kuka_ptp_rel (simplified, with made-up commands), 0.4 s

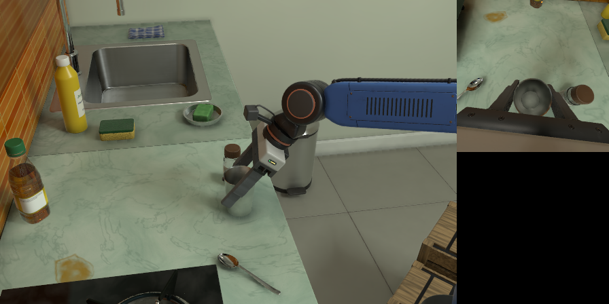R joints 78 -15 117 20 48 143, 445 -569 58, 35 -45 -82, -78 -62 0, 71. Camera 1076 -54 725, -64 -52 -57, -64 77 0

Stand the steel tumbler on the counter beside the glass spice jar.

PTP_REL {A1 0.25, A2 -0.44, A3 -0.36, A4 -0.09, A5 0.83, A6 0.06}
GRIP(94.1)
